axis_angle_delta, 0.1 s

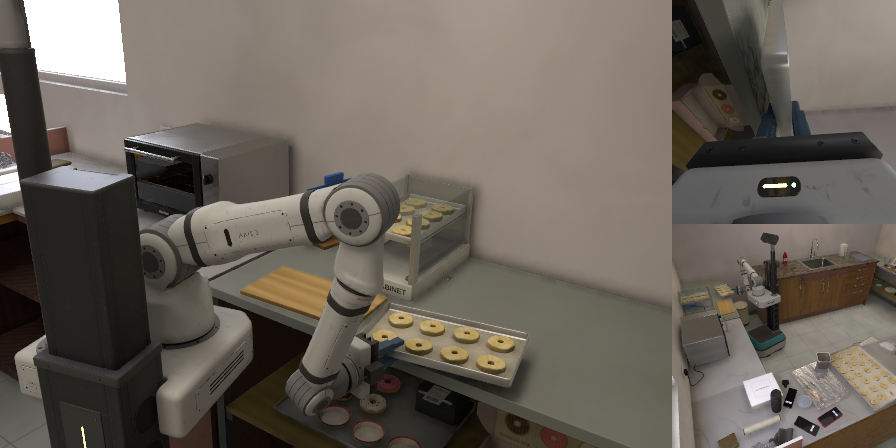R 236 -397 46, 87 -50 0, 1 1 100, 19. Base. Camera -822 -640 719, 88 32 -35, 34 -94 2

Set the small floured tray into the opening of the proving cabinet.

position: -0.2 0.2 0.3; rotation: -0.38 -0.42 0.83 1.8; gripper: 0.0
base: 0.0 0.0 0.0
